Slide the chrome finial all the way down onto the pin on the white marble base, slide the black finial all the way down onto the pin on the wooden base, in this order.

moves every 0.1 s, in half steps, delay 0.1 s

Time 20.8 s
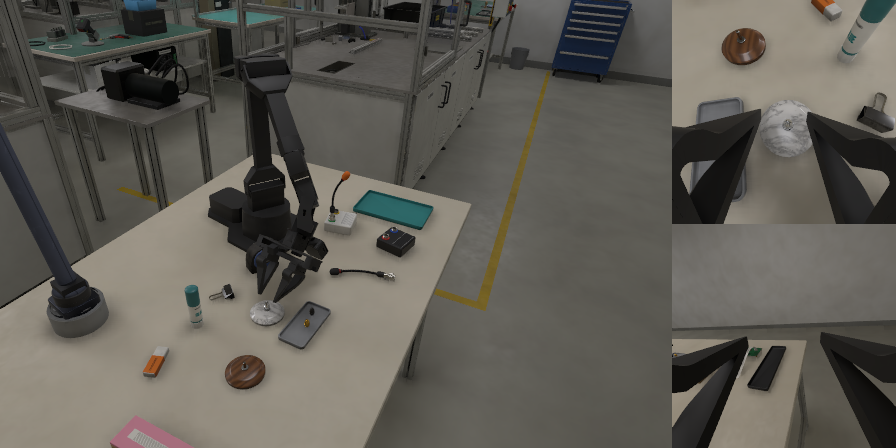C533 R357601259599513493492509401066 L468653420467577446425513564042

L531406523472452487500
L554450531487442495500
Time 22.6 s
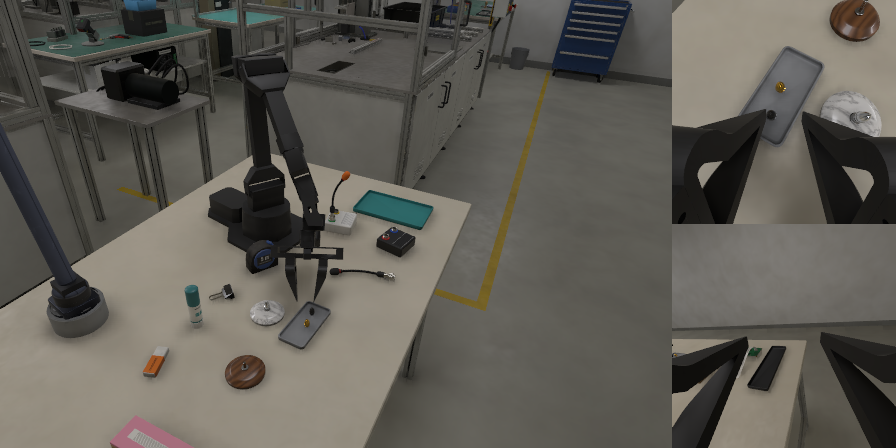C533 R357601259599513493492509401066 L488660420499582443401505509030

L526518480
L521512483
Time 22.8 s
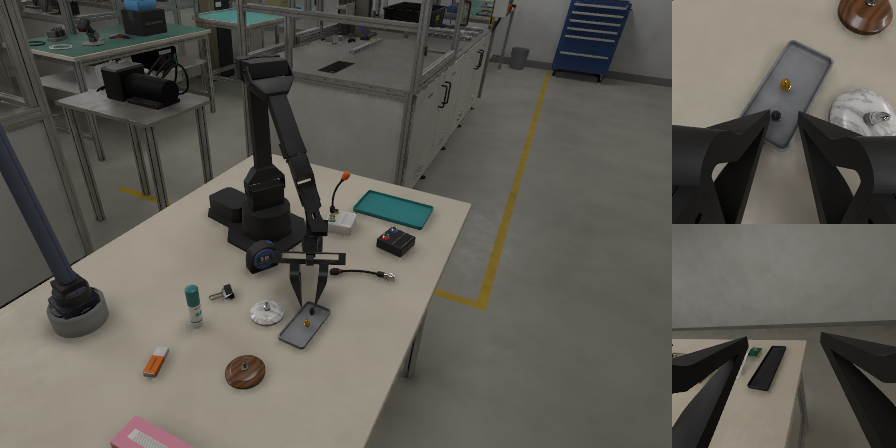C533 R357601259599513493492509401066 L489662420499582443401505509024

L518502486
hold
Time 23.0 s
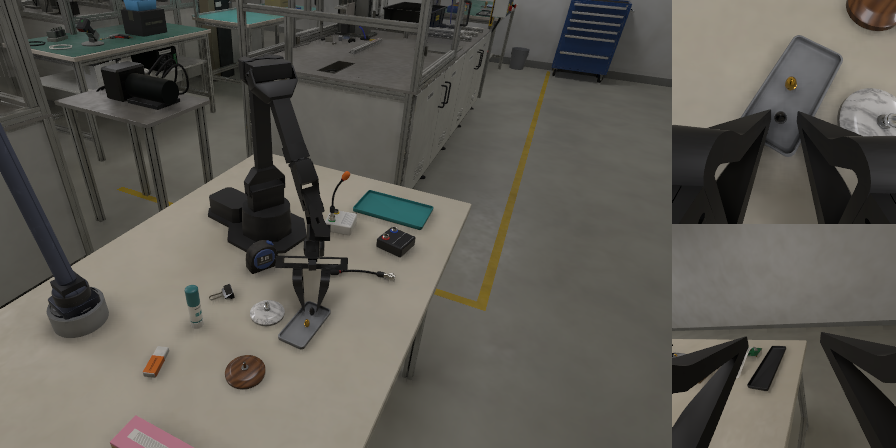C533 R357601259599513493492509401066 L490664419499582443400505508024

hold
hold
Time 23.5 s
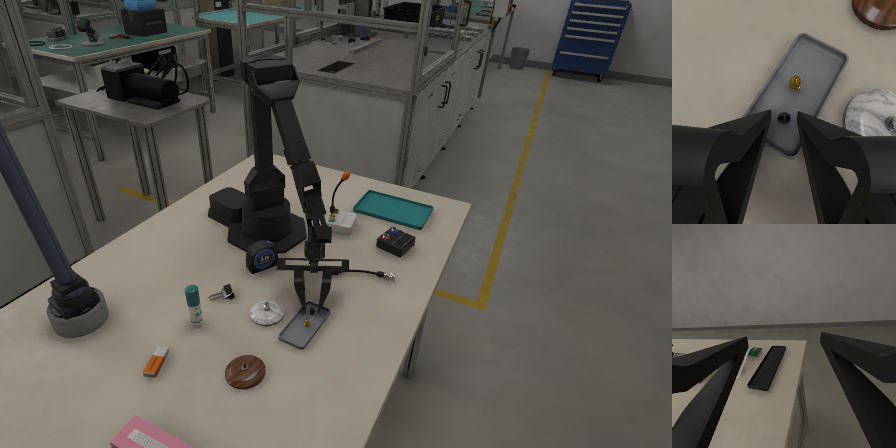C533 R357601259599513493492509401066 L491665419499582443400505508024

hold
hold
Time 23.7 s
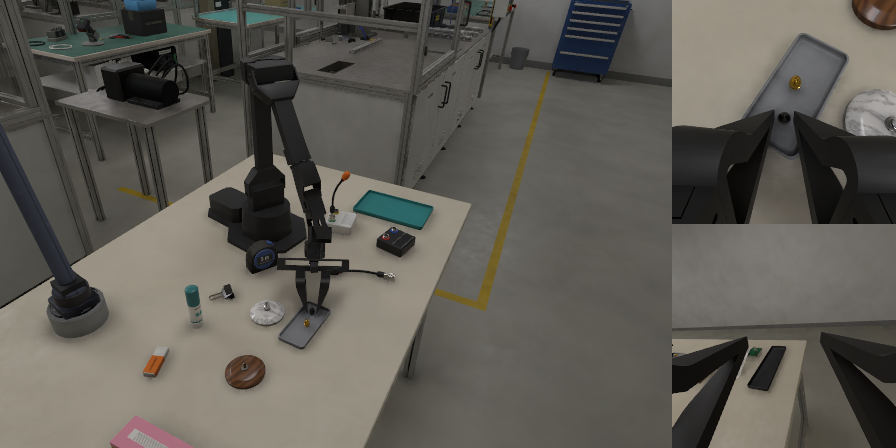C533 R357601259599513493492509401066 L491665419500582443400505508013

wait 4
L513464483489500493500
L514442479482500489500
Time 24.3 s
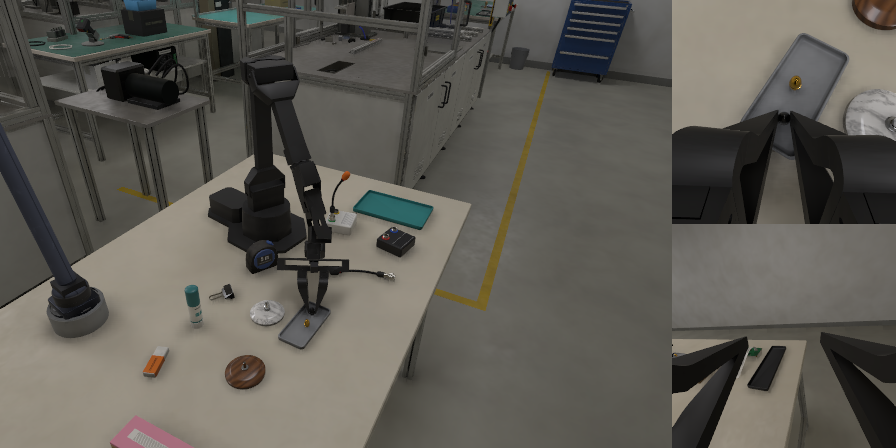C533 R357601259599513493492509401066 L491665419500582443400505508011

L501426482480504491500
L481428485483510494500
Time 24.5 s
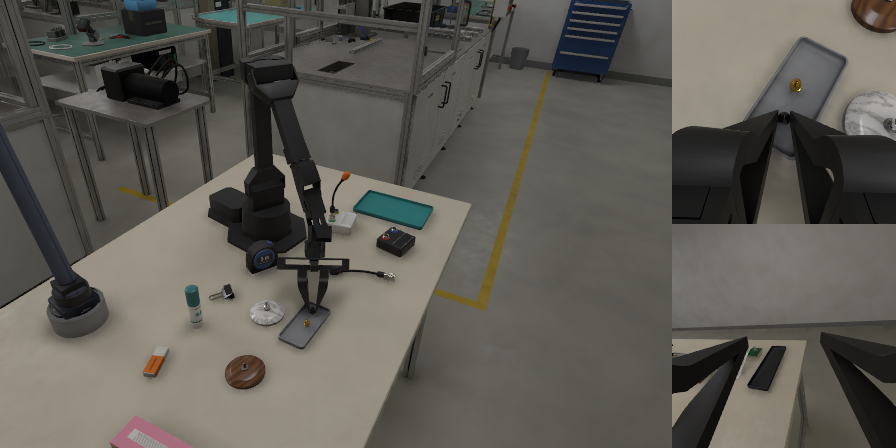C533 R357601259599513493492509401066 L491663418501581441400506507011

L454434463488522499500
L433442431491536502500
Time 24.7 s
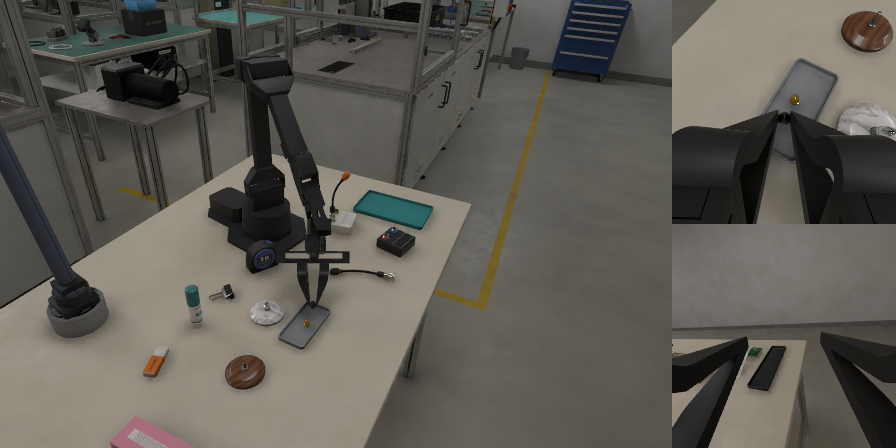C533 R357601259599513493492509401066 L491658417502578437401508508011

L415444397496548501500
L407450381498552501500
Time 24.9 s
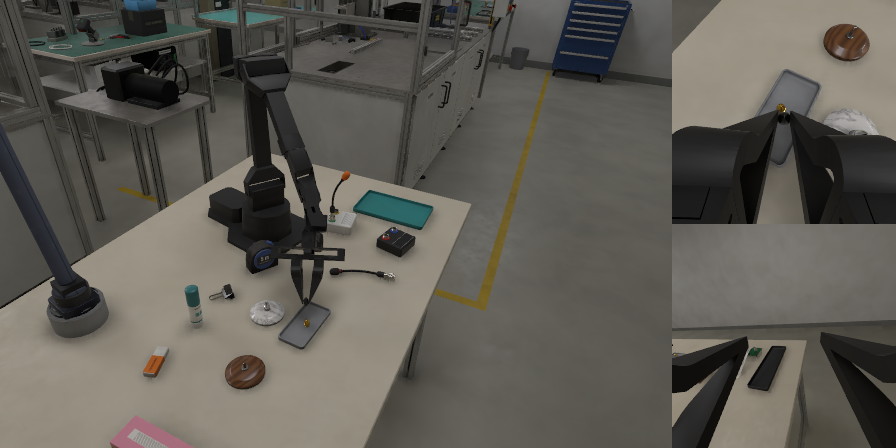C533 R357601259599513493492509401066 L486654414496577437401507515011

L399462379504554499500
L401472381507550498500
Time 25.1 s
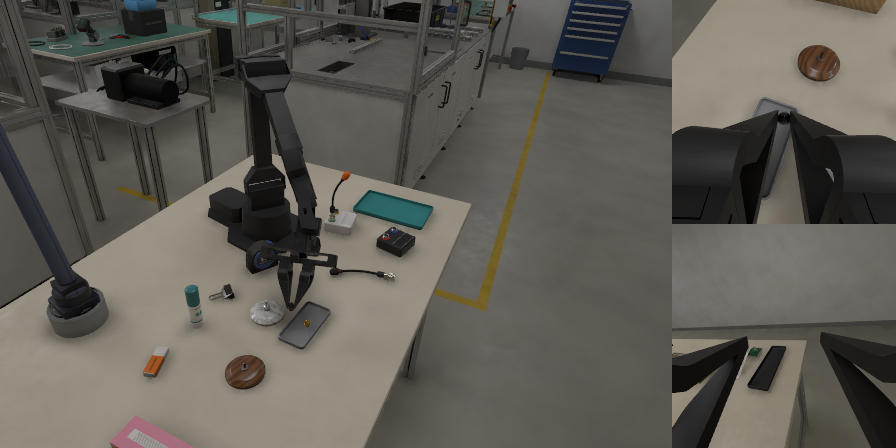C533 R357601259599513493492509401066 L477650403484577438405506532011

L417486396507542496500
L440500414507532496500
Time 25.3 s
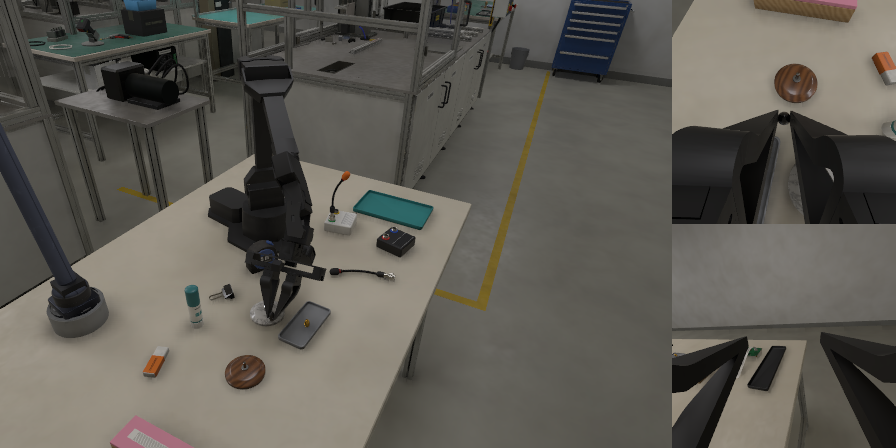C533 R357601259599513493492509401066 L469649395476579444410504544011

L465512435
L484518448
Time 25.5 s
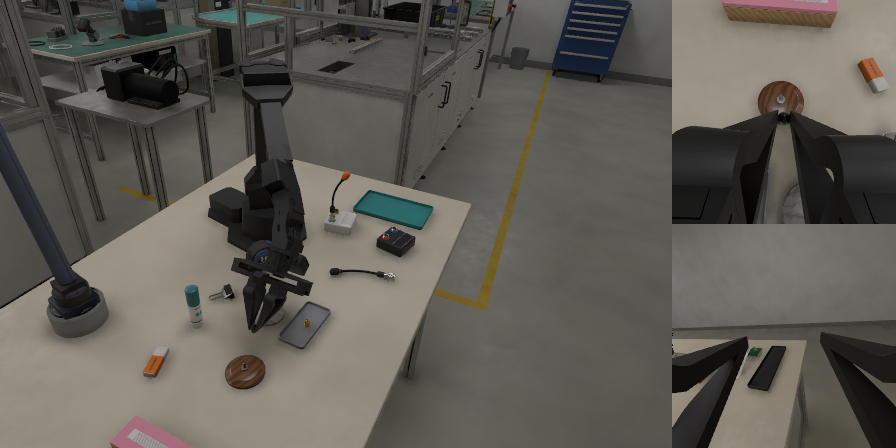C533 R357601259599513493492509401066 L465650390473580447414504551011

L494514461
L498508468
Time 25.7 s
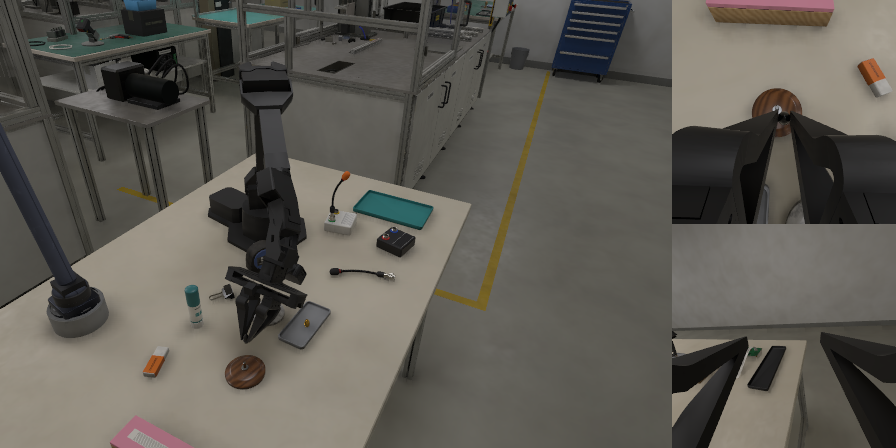C533 R357601259599513493492509401066 L463653387471582450416503554011

hold
hold
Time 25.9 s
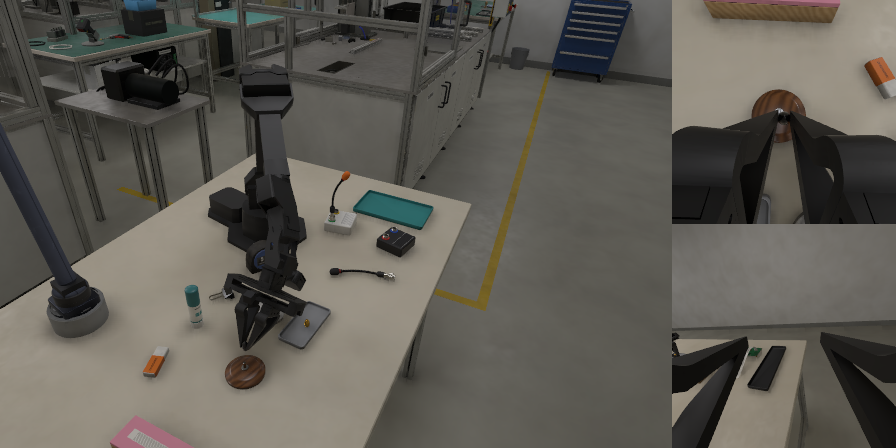C533 R357601259599513493492509401066 L463655385471582450416503553011

hold
hold
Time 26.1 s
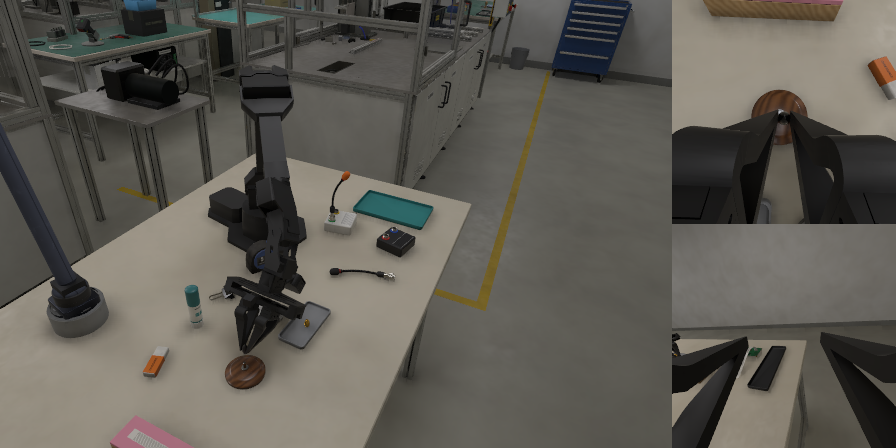C533 R357601259599513493492509401066 L463656385471582450415503553011

L497488479
L496494474
L497496472
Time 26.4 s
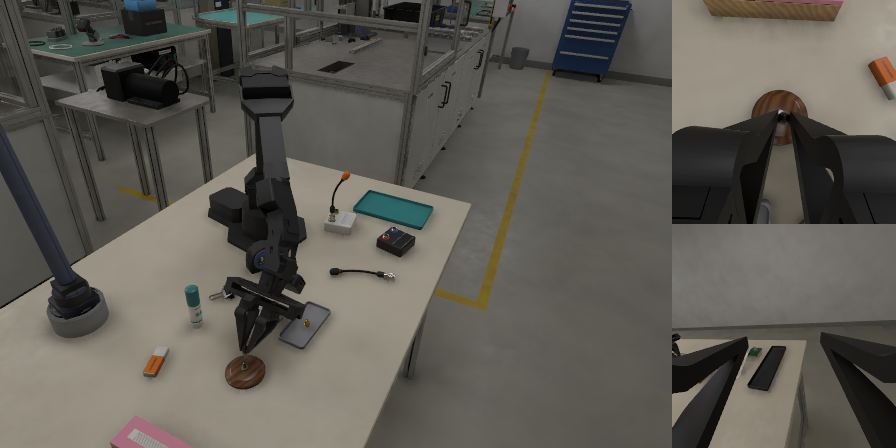C533 R357601259599513493492509401066 L463656384471582450415503553011

L496496474
hold
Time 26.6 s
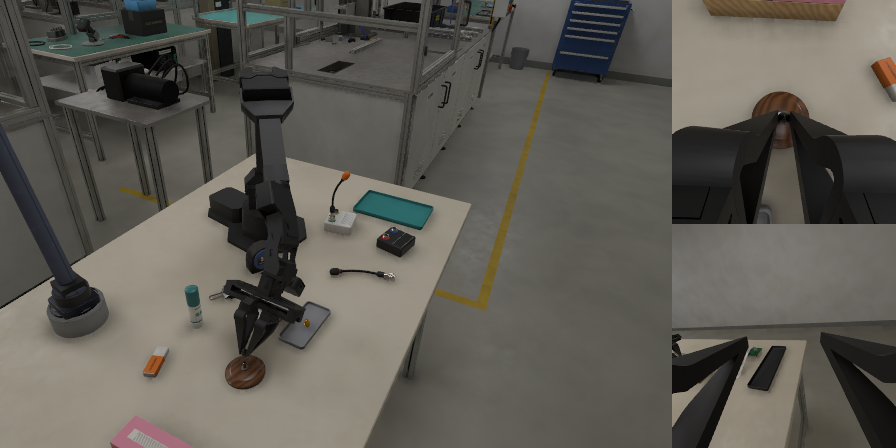C533 R357601259599513493492509401066 L463657383471582450416503553011

hold
hold
